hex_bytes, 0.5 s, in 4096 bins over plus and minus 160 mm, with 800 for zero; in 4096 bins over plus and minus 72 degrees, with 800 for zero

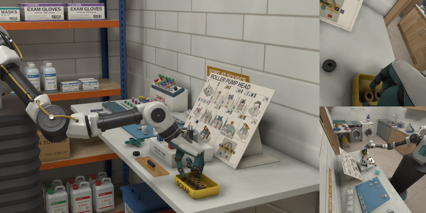R 95 518 1227, 0 100 0, 100 0 -6, 16, tips 15 25 124, 15 69 126, 6 43 71, -10 40 64, -22 40 57. Base. Camera 554, 0 24 97, 100 0 0

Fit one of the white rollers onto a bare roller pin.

9937813ED7FF800882D428008008008008008007FC8048338017FF8168057F3818800800800
